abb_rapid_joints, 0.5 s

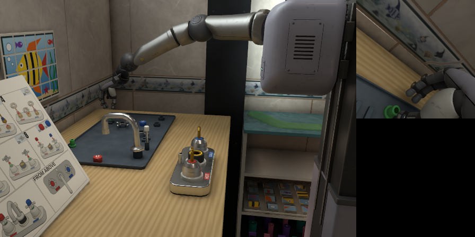R joints 94 33 42 46 104 28 -143, 677 -331 62, 0 0 -100, 95 -30 0, 22, tips 13 22 105, 20 57 106, 5 57 106, -8 34 55. Torso joints 825. Base. Camera 183 861 396, 17 -94 -29, -98 -18 1
MoveAbsJ [94.0,33.5,41.8,46.3,103.5,28.1,-143.0], vmax, fine, tool0;
g_MoveTo 21.8;
Set_thumb [12.8,22.2,104.7];
Set_index [20.1,56.6,105.6];
Set_middle [5.4,56.7,105.5];
Set_ring [-8.3,34.0,55.5];
Set_torso [825.1];
Set_base [0.0,0.0,0.0];

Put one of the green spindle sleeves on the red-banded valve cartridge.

MoveAbsJ [89.6,32.2,43.2,42.5,104.4,26.3,-144.3], vmax, fine, tool0;
g_MoveTo 21.9;
Set_thumb [12.7,22.4,104.7];
Set_index [20.1,56.5,105.7];
Set_middle [5.4,56.6,105.5];
Set_ring [-8.3,34.0,55.6];
Set_base [-0.1,0.1,0.0];
